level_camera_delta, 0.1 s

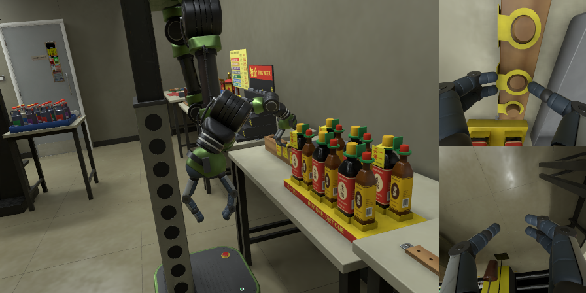R -50 340 616, 3 98 -21, 99 -1 11, 42, tips 0 -30 145, 12 29 147, -12 29 146. L 292 448 1404, 5 100 1, 97 -5 25, 44, tips 0 31 130, 12 -30 131, -12 -30 130. Base. Camera 536, -3 29 96, 99 10 0

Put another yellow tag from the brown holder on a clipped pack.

R500500500500500500501t500501500i500500500m500500500 L498484496500500500485t500496499i500503499m500502499 B500500500
